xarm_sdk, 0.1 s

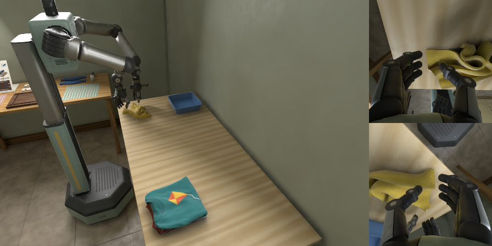R 330 105 66, 5 5 -100, -72 69 0, 34, tips 0 -27 145, 23 25 147, 0 25 147, -23 25 147. L 453 176 64, -4 -3 -100, 1 -100 3, 35, tips 0 27 145, 23 -25 147, 0 -25 147, -23 -25 147. Base. Camera 291 -1400 897, 28 77 -57, 94 -34 0
right.set_servo_cartesian([330.3, 105.3, 65.6, -179.9, 3.9, -133.8])
right.set_gripper_position(228)
right.move_thumb(0.0, -26.6, 145.1)
right.move_index(23.0, 24.8, 146.7)
right.move_middle(0.0, 24.9, 146.9)
right.move_ring(-23.0, 24.9, 146.7)
left.set_servo_cartesian([452.9, 176.2, 64.1, 178.0, 2.5, 0.3])
left.set_gripper_position(233)
left.move_thumb(0.0, 26.9, 144.9)
left.move_index(23.0, -25.3, 147.0)
left.move_middle(0.0, -25.3, 146.7)
left.move_ring(-23.0, -25.0, 146.9)
base.move(0.0, 0.0, 0.0)

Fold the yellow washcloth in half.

right.set_servo_cartesian([330.3, 105.6, 48.1, -180.0, 3.9, -133.8])
right.set_gripper_position(222)
right.move_thumb(0.0, -26.0, 145.2)
right.move_index(23.0, 25.0, 146.7)
right.move_middle(0.0, 24.8, 147.0)
right.move_ring(-23.0, 24.8, 146.8)
left.set_servo_cartesian([452.1, 176.1, 46.8, 178.0, 2.3, 0.3])
left.set_gripper_position(227)
left.move_thumb(0.0, 26.6, 145.0)
left.move_index(23.0, -25.9, 147.1)
left.move_middle(0.0, -26.0, 146.7)
left.move_ring(-23.0, -25.3, 146.9)
base.move(0.0, 0.1, 0.0)
